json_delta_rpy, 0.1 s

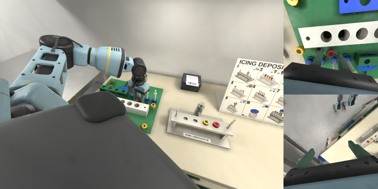R 349 -314 1305, 0 0 -100, 0 100 0, 110. L 422 431 932, 0 0 -100, -21 98 0, 42. Base. Head 48 43. Camera 115 62 1409, 49 55 -68, 75 -67 0

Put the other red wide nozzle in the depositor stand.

{"left": {"grip": 0.12}}
